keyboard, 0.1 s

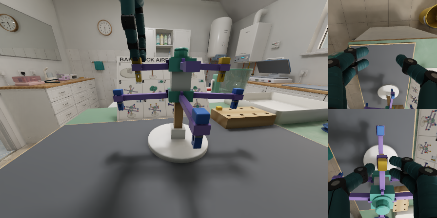R -61 -32 269, 3 100 3, -9 -3 100, 24, tips 0 -21 145, 12 19 146, -12 19 147. L -420 -100 174, 0 100 0, -6 0 100, 46, tips 0 32 145, 12 -31 147, -12 -31 146. Base. Head -9 20. Camera 210, 0 34 94, 100 0 0

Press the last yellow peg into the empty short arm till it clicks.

R> d11 r10 w6 z4
